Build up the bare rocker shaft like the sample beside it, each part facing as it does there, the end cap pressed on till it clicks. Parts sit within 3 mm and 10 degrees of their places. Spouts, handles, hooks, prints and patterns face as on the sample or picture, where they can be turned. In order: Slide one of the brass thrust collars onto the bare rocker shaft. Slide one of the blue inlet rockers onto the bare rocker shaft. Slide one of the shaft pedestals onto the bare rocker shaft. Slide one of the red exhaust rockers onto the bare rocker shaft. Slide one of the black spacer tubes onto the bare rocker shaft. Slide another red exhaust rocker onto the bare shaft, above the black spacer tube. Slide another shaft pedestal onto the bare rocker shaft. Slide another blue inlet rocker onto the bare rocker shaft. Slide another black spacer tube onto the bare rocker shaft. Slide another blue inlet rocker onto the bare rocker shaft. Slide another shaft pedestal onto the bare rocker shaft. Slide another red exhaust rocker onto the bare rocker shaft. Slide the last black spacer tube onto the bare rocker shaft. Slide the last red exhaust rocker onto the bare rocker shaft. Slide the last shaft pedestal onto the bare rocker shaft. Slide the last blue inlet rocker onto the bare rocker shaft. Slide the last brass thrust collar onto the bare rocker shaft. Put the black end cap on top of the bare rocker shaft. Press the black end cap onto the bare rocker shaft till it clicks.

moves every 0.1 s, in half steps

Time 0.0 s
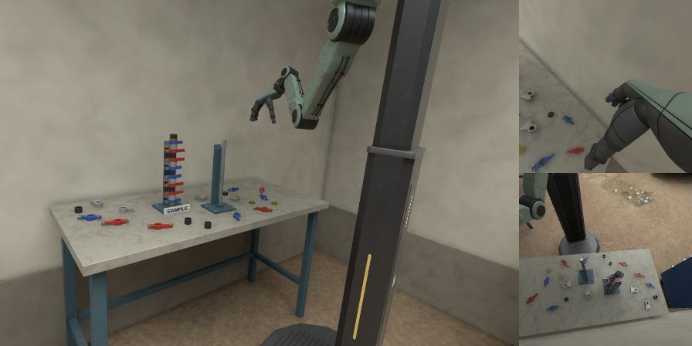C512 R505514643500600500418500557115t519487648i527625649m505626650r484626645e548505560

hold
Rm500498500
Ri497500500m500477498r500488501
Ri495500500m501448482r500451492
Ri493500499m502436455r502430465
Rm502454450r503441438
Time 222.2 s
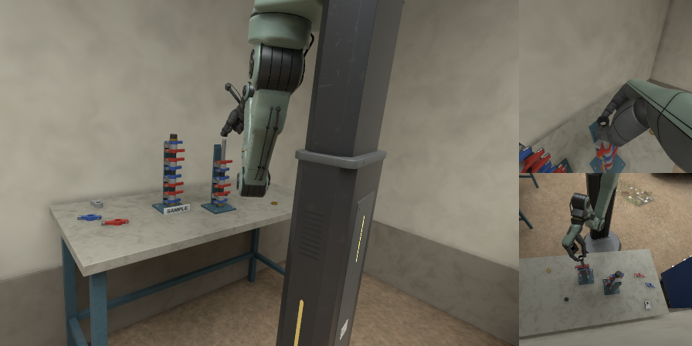C512 R465529570441579519530500595009t519536648i521576650m508554576r487552567e499563489

hold
R500512498
R500522498
R500524498
R500524500
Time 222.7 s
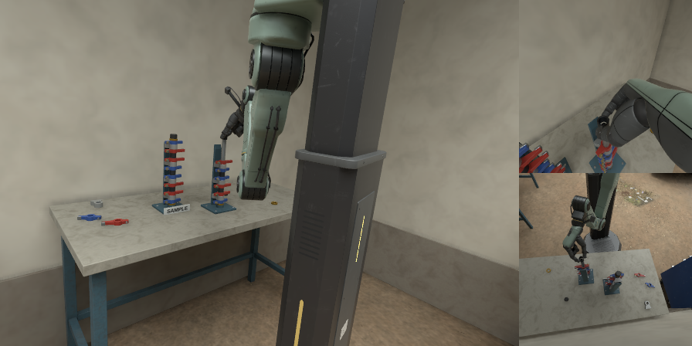C512 R465533570441579519530500595009t519536648i521576650m508554576r487552567e499565485

R500526500
R500528500
R500542500
R500556500
R500564500
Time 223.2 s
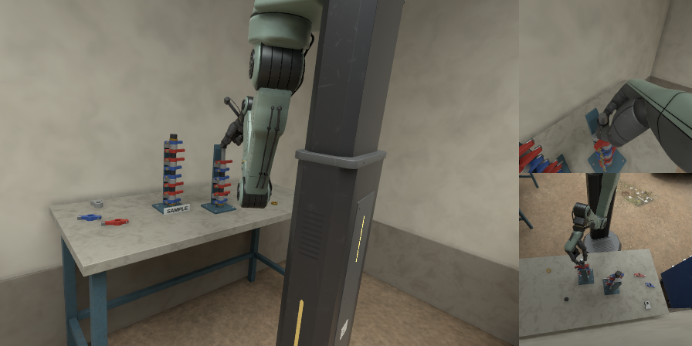C512 R465544570441579519530500595009t519536648i521576650m508554576r487552567e501569476

R500566500
R500552500
R500534500
R500516500
hold
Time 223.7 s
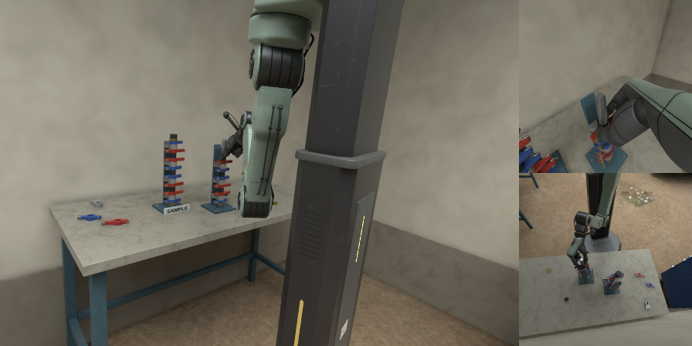C512 R465556570441579519530500595009t519536648i521576650m508554576r487552567e502573467

hold
Rt501508498i501492498
Rt500499500i500499500
Ri500501500
hold
Rt500500499i500501500
Rt500499500i500501500
Rt500495500i499505500m500500501r500500501
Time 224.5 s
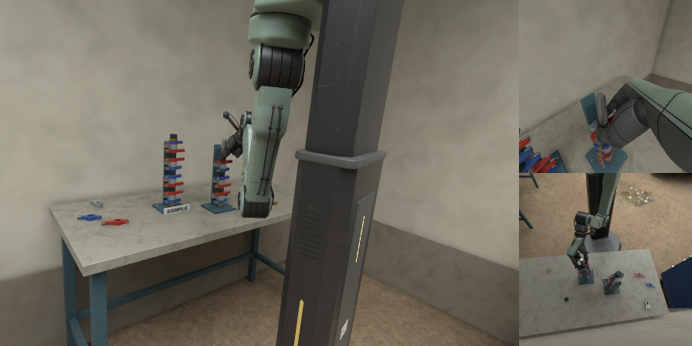C512 R465556570441579519530500595013t519533648i521578651m508554576r487552567e502573467

Rt500494500i499506499m500500502r500498505
Rt500496500m500499508r500499506
Ri500502500m500500507r500499506
R510498495t501500500m500500507r500499506
R527494490i500499500m500501504r500498505
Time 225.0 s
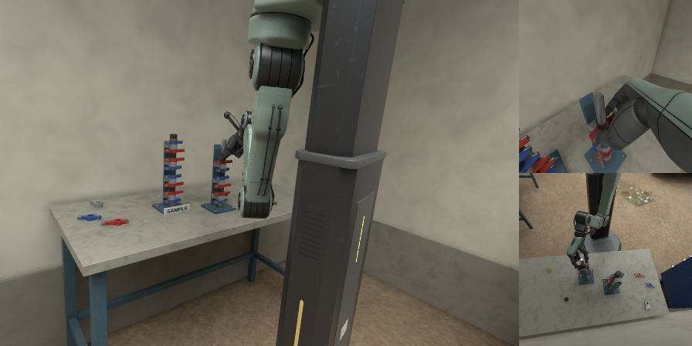C512 R467556569441579519530500595021t519529648i520584650m508553584r487550576e502573467

R537492479500496500500r500498504
R536496465500490500500m500500503r500499503
R519506451498484500500t500497500i500503500
R495516434498476500500
R475526424500468498500m500500502
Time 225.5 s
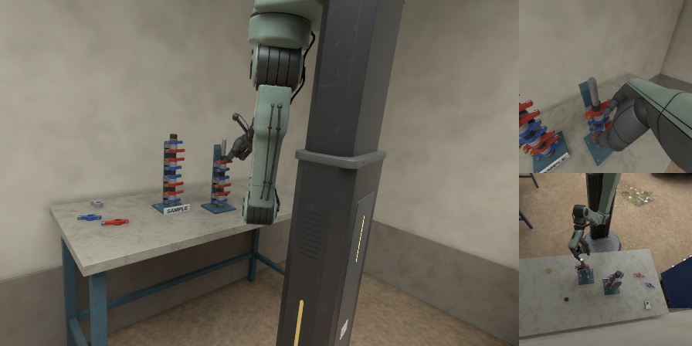C512 R471557556439579510516500599024t519526648i520586650m508553588r487548580e506575460

R458532421500466498500m500499502
R447536426500464500500
R437538432500464500500
R428540441498464498500
R420540448498464498500
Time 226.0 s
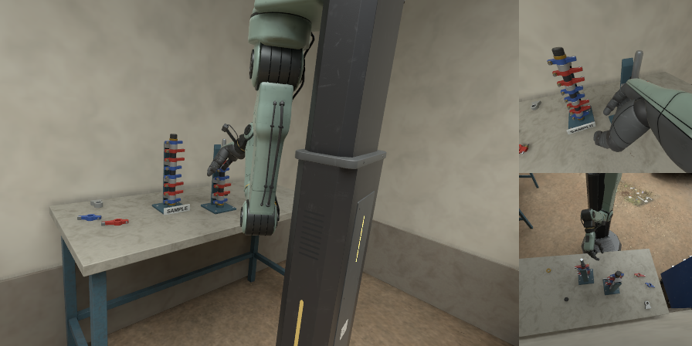C512 R454568536441580489482500598024t519526648i520587650m508552590r487548580e506578447

R417540456500464500500
R413540460500464500500
R411540464500464500500
R408538468500464500500
R406538471500466500500
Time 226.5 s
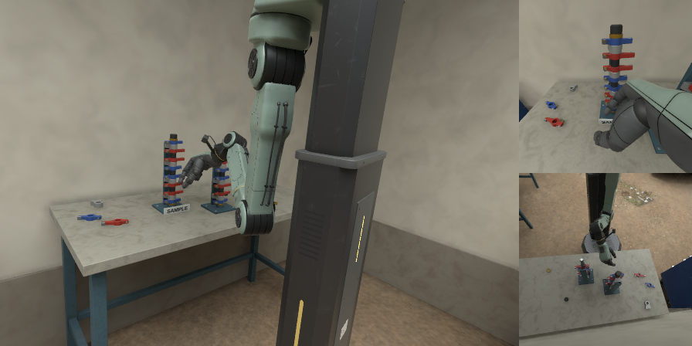C512 R429579525449581470449500586024t519526648i520587650m508552590r487548580e503578447

R406540475500466500500
R406540477502466500500
R404540475502466500500
R404538477502468500500
R404540477500468500500
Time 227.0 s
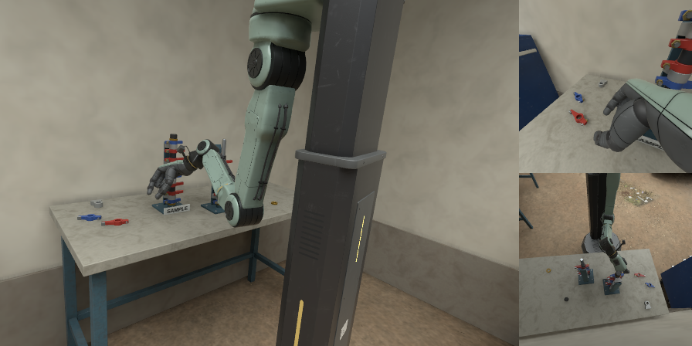C512 R404590517463582456424500565024t519526648i520587650m508552590r487548580e494575456

R404542479500468502500
R408542480502470502500
R421540484502476500500
R437536486502482500500
R455530491502488502500
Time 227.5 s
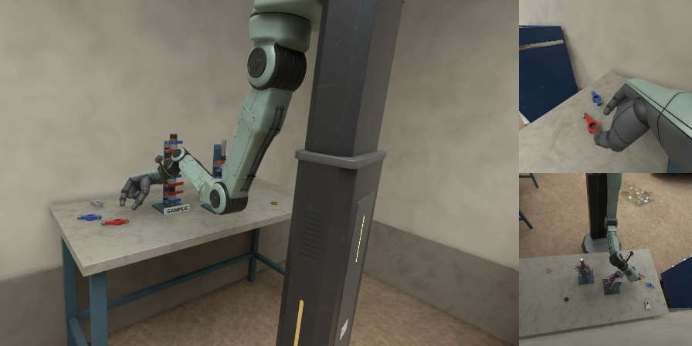C512 R384600512474582449411500546024t519526648i520587650m508552590r487548580e482570466

R474524496
R488520501500500500500
R494512500500500500500
R496506500
hold
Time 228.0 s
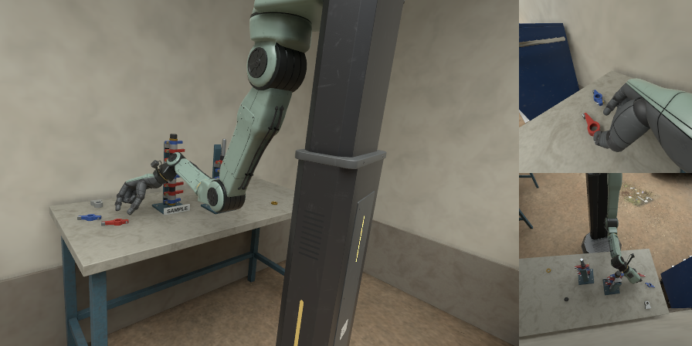C512 R381605512475582448410500544024t519526648i520587650m508552590r487548580e479569467

hold
R500500500
hold
R495506492
R490516479500502500500
R488526473
R488532477
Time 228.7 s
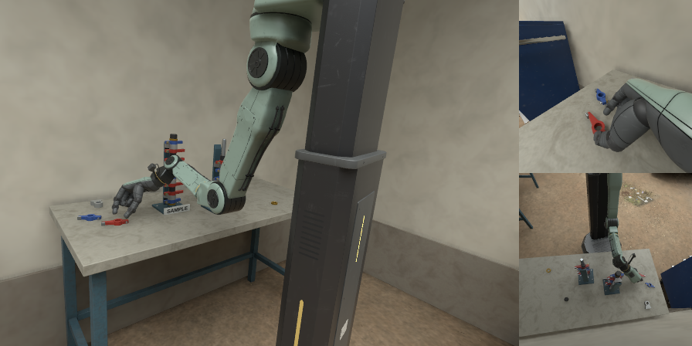C512 R379608508474582448410500544024t519526648i520587650m508552590r487548580e480570464

R493532482500502500500
R497526492
R500516500
hold
hold
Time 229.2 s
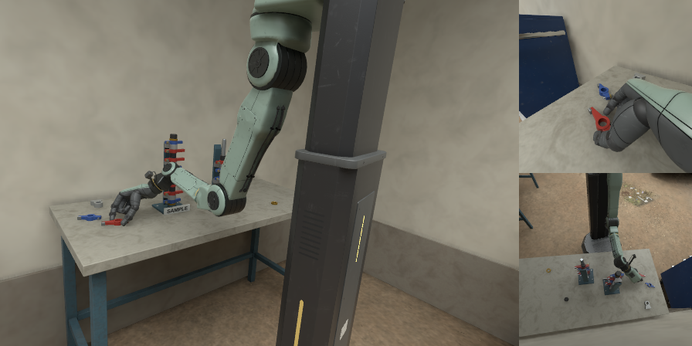C512 R378614506474582449411500545024t520526648i520587650m508552590r487548580e480571463

Rt499501500i499499500
Rt499504500i500495500
hold
Rt499504500i500495500
Rt499503500i500495500
Rt499503500i501495500
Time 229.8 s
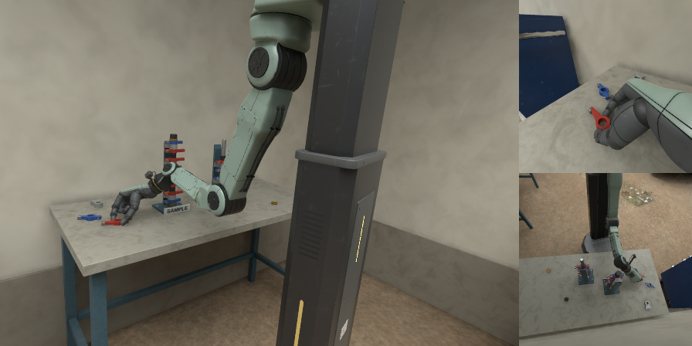C512 R378614506474582449411500545018t520530649i520581650m508552590r487548580e480571463

Rt499504500i501495500
Rt499504500i500499500
Rt499503499i500496499
Rt499510498i501489497m500500497r500500497
Rt501517496i503482495m500499496r500500496
Rt500517496
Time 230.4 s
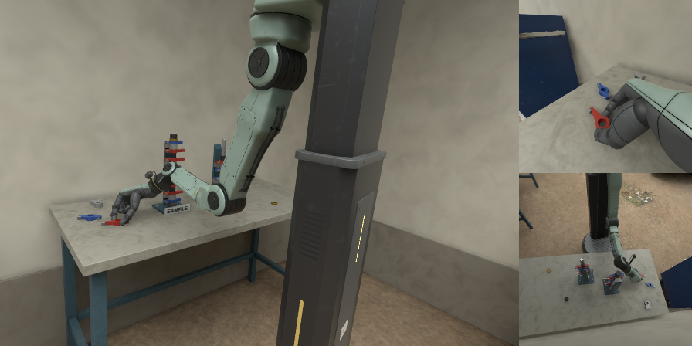C512 R378614506474582449411500545014t521531649i521576650m508552587r487549577e480571463

Rt501519495i503483495m500500496r500500496
R498494500m500500496
R498486500m500500496r500500497
R500474500t500512497i501489497m500500496r500501497
R500470500t500507498i500493498m500500496r500501497
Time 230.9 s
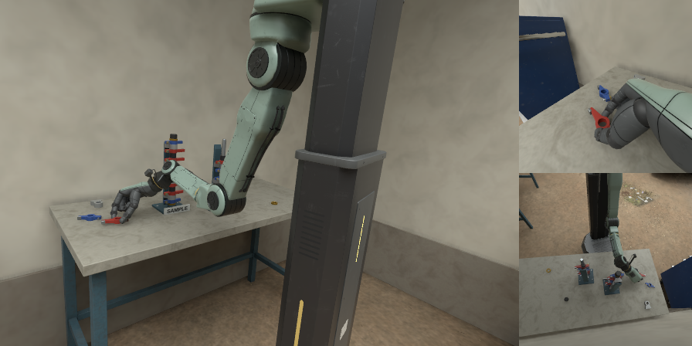C512 R378611506474582449411500545013t520532649i521577650m508552581r487549572e480571463

R500472500t501508498i501492498m500500496r500501497
R500476500t501511497i501490497m500501497r500501497
R500486500t501513497i502488496m500501498
Rt501514497i502486496m500502498r500501498
Rt502516496i503484495r500502499
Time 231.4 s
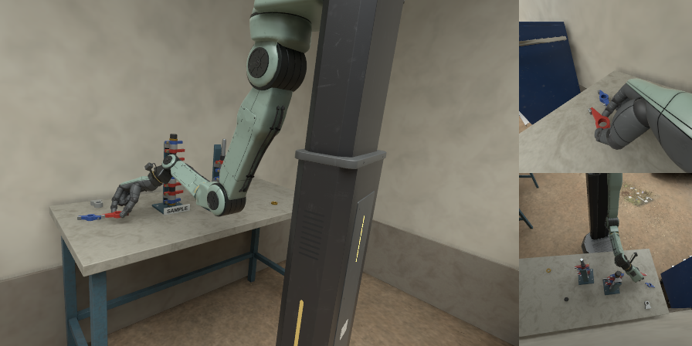C512 R378606506474582449411500545014t520532648i521577650m508553577r487551568e480571463

Rt502518496i503483495
R500500498
R503500488500506500500t502518495
R506500475500516500500
R509500463500524500500
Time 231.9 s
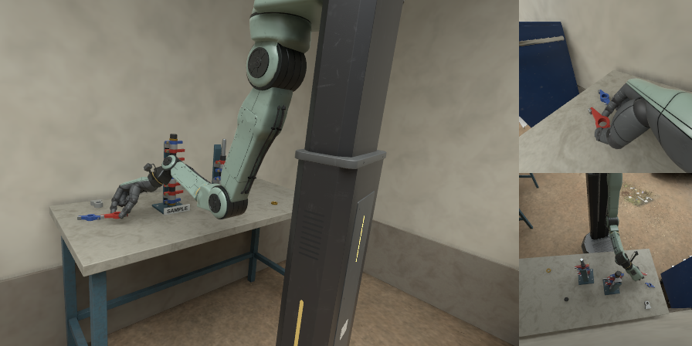C512 R378607504471582450414500550014t520533648i521577650m508554576r487552568e483572459

R513498451500528500500
R514500447500532500500
R514502445500534500500
R512502445500534500500
R512502445500532500500
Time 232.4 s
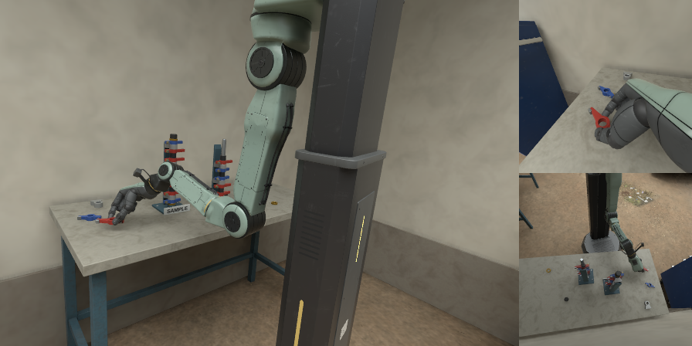C512 R381607491459582460431500572014t520533648i521577650m508554576r487552568e497578442

R512504445500532500500
R512506447498530500500
R511508455498526502500
R508510465500522502500
R504514476500514500500
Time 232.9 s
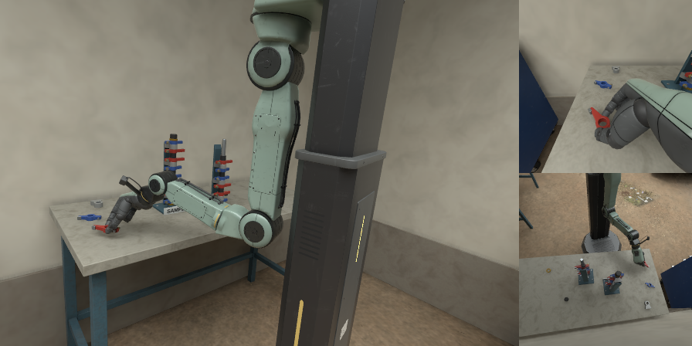C512 R383609477448582475455499589014t520533648i521577650m508554576r487552568e508578434

R503520484500508500500
R502524494
R502522498
R500512500498500500500
hold
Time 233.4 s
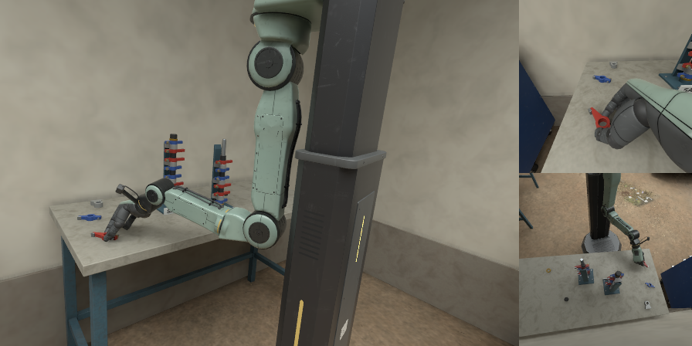C512 R384614475447582476459500591014t520533648i521577650m508554576r487552568e510578433

hold
R502500500
hold
Rt503517495
Rt502509498i501491498
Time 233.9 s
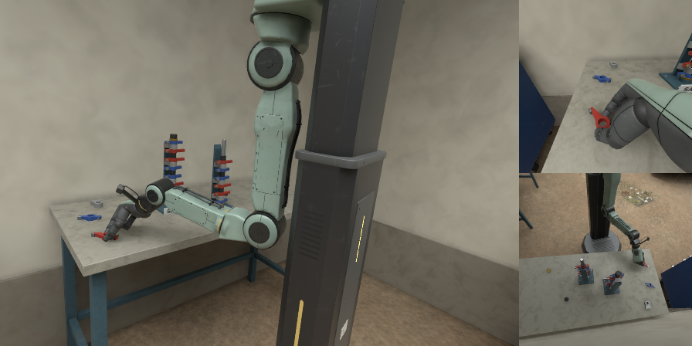C512 R384614475447582476459500591014t521533648i521577650m508554576r487552568e510578433

Rt499500500i500499500
Rt499499500i500501500
R500500500
Rt500500499i500501500
Rt500499500
Rt500495500i499505500m500500501r500500501
Rt500494500i499506499m500499506r500498505
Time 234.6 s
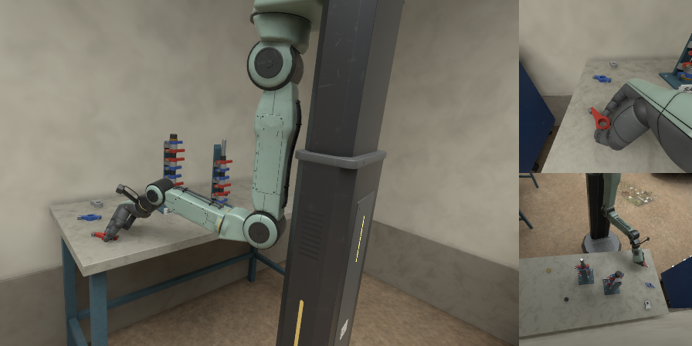C512 R384614475447582476459500591019t520529648i521580650m508554576r487552568e510578433

Rt499496500m500498509r500499506
Rt500499500m500498509r500499506
R500490502t500501500i500501500m499500507r500499506
R500474502500496500500m499500503r500498505
R500466502500490500500i500501500m500500503r500498504
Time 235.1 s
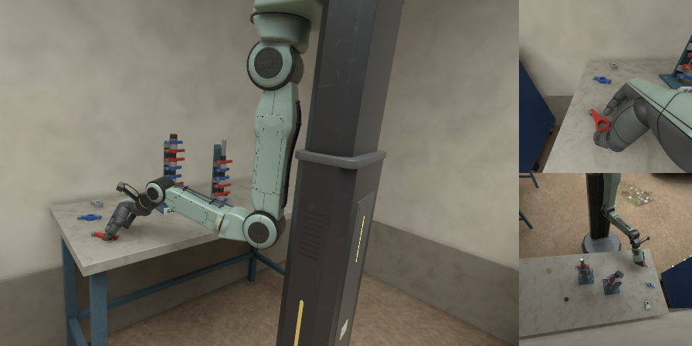C512 R384612475448582476458500591024t520526648i520586649m508552587r487550576e510578433

R500470504502482500500t499500500m500500502
R496476506500474500500
R495482508500468498500r500500501
R495486508500466500500
R494488506500464500500
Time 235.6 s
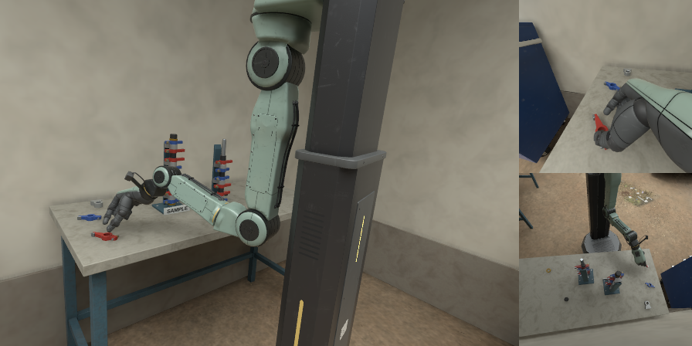C512 R383605476455582465439500579024t519526648i520587649m508552589r487548580e505578436

R494490506500462500500
R495492508500464500500
R495496508500464500500
R494496506500464500500
R494494506500464500500
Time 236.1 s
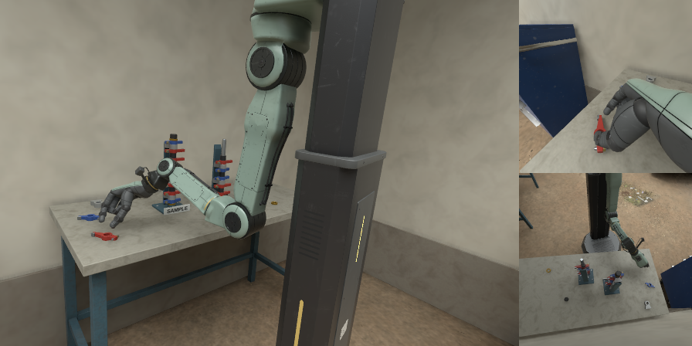C512 R382603478469582452415500553024t519526648i520587649m508552589r487548580e494577444

R492494507500464500500
R492496507500464500500
R492496507500464500500
R492494507500464500500
R494494504500464498500
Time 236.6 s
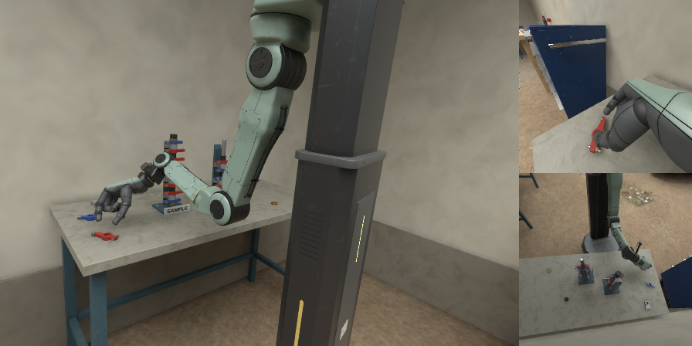C512 R381602479488582444402499521024t519526648i520587649m508552589r487548580e482573455

R494496504500464498500
R492496505500464500500
R492494505500464500500
R492494505500464500500
R492494503500464500500
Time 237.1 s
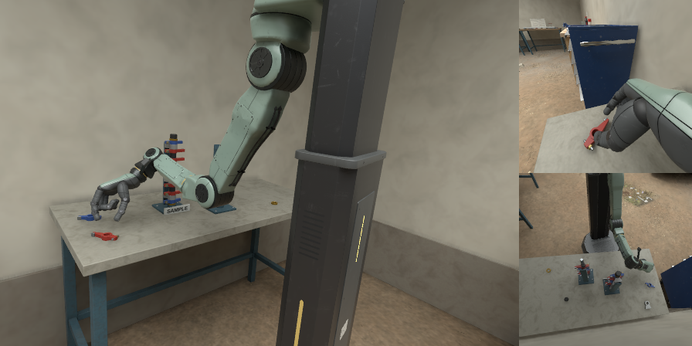C512 R380601480510582443402499482024t519526648i520587649m508552589r487548580e469565467

R492496503500464500500
R492496503502464500500
R492498503502464500500
R492500501500466500500
R494502500500468498500
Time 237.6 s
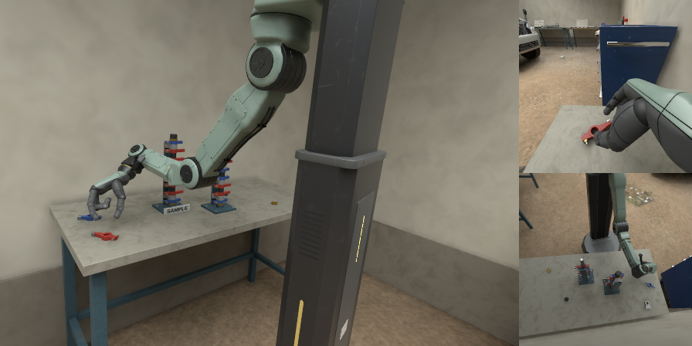C512 R379600481529582450414499449024t519526648i520587649m508552589r487548580e454554476

R494506500502472500500
R494508498502478500500
R496512496500486500500
R496516494500492500500
R498518494
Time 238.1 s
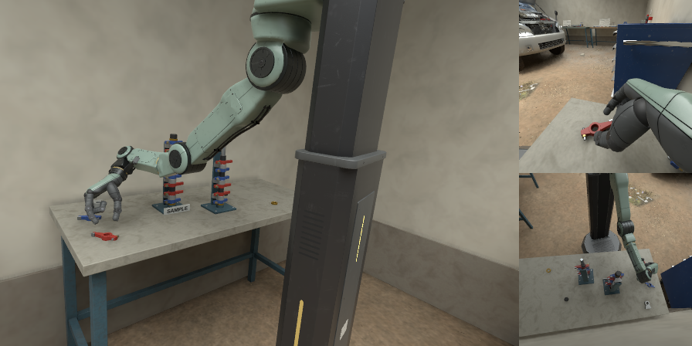C512 R378603480538582457425500434024t519526648i520587649m508552589r487548580e445544479

R498512496
R498508498
hold
hold
hold
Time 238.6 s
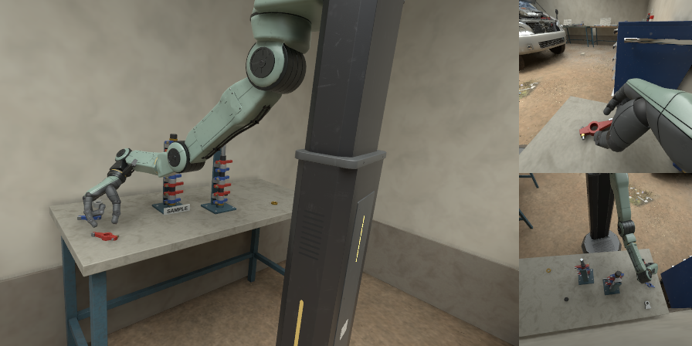C512 R378605480538582457425500434024t519526648i520587649m508552589r487548580e445544479

R503490514
R504478528
R504472534
R506474534
R504480526
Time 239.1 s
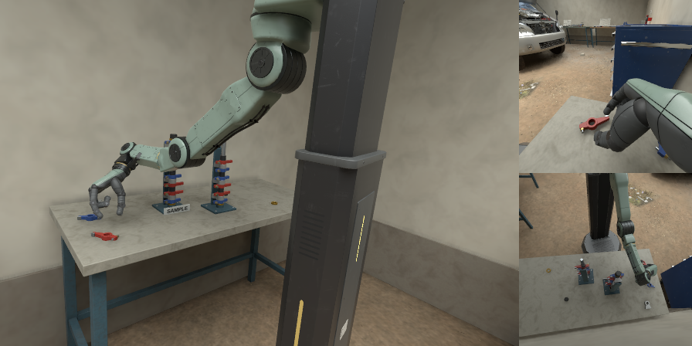C512 R379599487538582457425500434024t519526648i520587649m508552589r487548580e444541483

R503486516
R501492510
R501494508
hold
hold
hold
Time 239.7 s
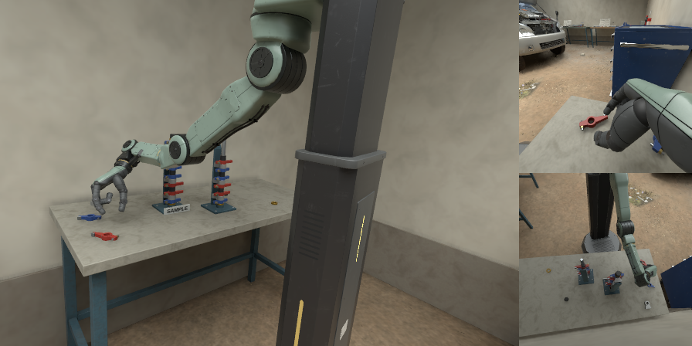C512 R379598490538582457425500434024t519526648i520587649m508552589r487548580e444539485

R499512484500502500500
R496524470500504500500
R496528466500504500500
R496524470
R496518478500502500500
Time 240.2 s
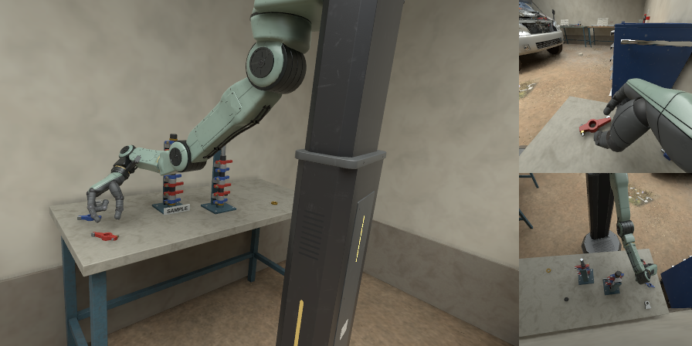C512 R378603483537582456423500436024t519526648i520587649m508552589r487548580e446544480

R499512486500502500500
R499508490
R500506494500502500500
hold
R500500500
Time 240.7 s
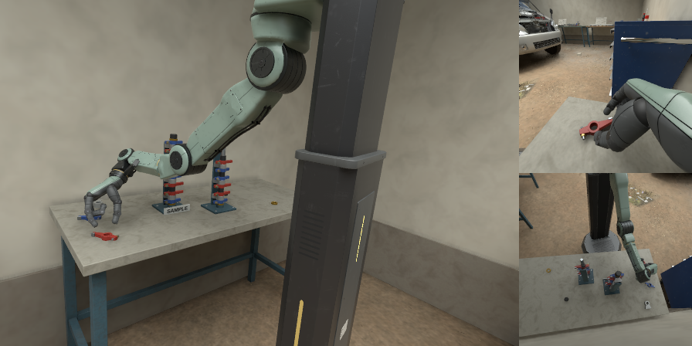C512 R378605480536582455422500437024t519526648i520587649m508552589r487548580e446546479

hold
hold
R509510487
R518522475
R520532475
R515532481500498502500
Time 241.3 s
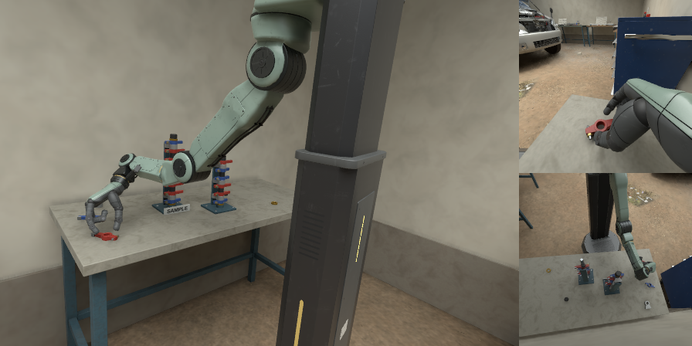C512 R381610476536582456422500437024t519526648i520587649m508552589r487548580e450551475

R507528489
R502522496
R500512500
hold
hold
hold
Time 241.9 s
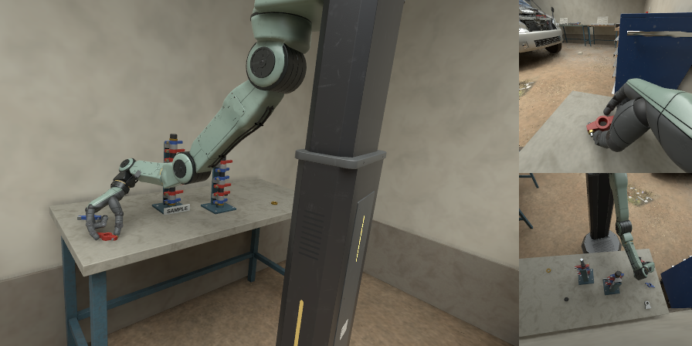C512 R382614475536582456423500437024t520526648i520587649m508552589r487548580e450551475

Rt499503501i500497501
hold
Rt499504500i500496500
Rt499506500i500494500
Ri500494500
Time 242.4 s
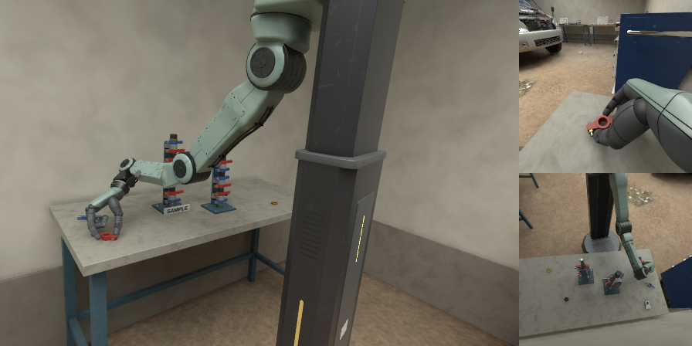C512 R382614475536582456423500436018t521530649i520582650m508552589r487548580e450551475

Rt499505500i501495500
Rt498506500i500496500
Rt498502499i500498499
Rt499509498i501491498m500500499r500500499
R500504498t499516496i502485496m500500496r500500496
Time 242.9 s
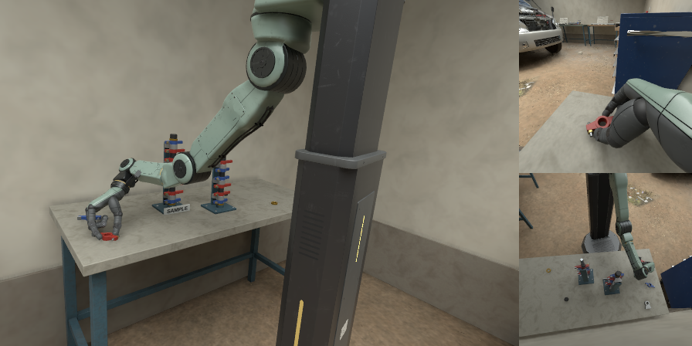C512 R382614475536582456423500436014t521532649i521578650m508552589r487548579e450551475

Rt500521494i503480494
R500502498i503482494m500500496r500500496
R500496498t500521494i503482494m500500496r500500497
R500486500i503481494m500500496r500500497
R500476500t501517495i502484495m500500496r500500497
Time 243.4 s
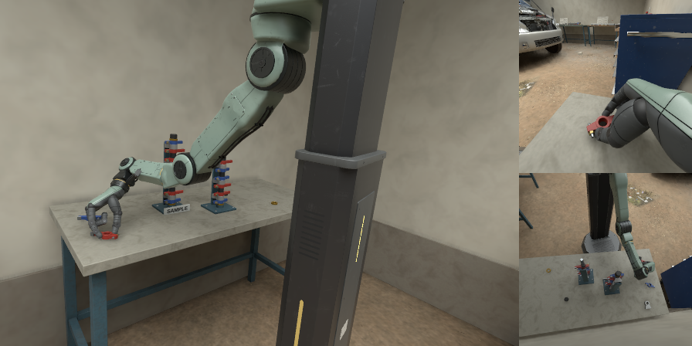C512 R382612475536582456423500437012t519533649i521577650m508552582r487548573e451552474

R500470500t502511497i502489497m500500496r500501497
R500470500t502510498i501490498m500500496r500501497
R500478500t503512497i502488497r500501497
R500488500t502515496i502486496m500501498r500501497
Rt502516496i502484495
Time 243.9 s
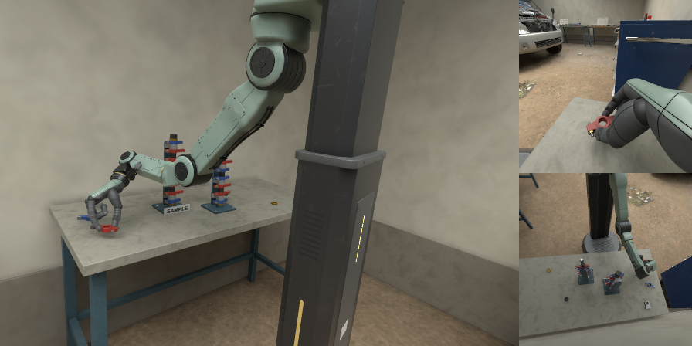C512 R382607475536582456423500437013t520533648i520578650m508553577r487550569e452553474

Rt502518496i503482495m500502499r500502499
Rt502520495i503480494m500501499r499502499
R500494500
R498472504500504500500
R497448510500508500500
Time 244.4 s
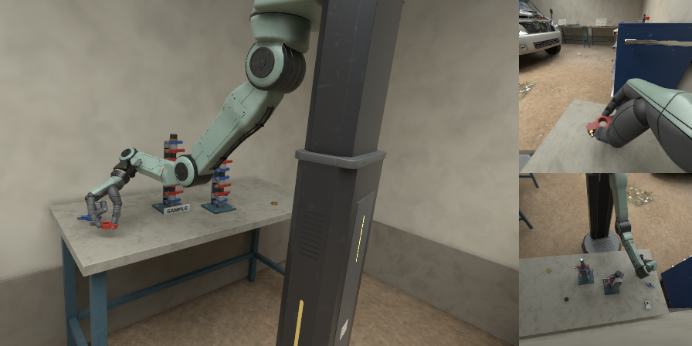C512 R381602476535582455421500438013t520534649i520578650m508554576r486552567e452553474

R492426523500514498500
R484410533498522498500
R481402541498528500500
R481404543500530500500
R481404545500530500500
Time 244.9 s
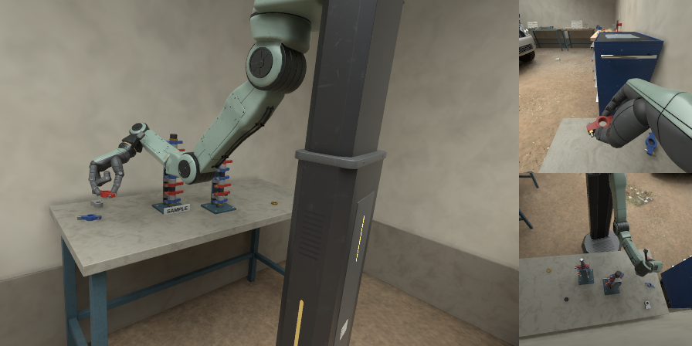C512 R377580485525582449410500456013t520534649i520578650m508554576r486552567e454552478

R481406545498530500500
R479406546498532500500
R481408547500534500500
R487410549500534500500t503520494
R494412551500536500500
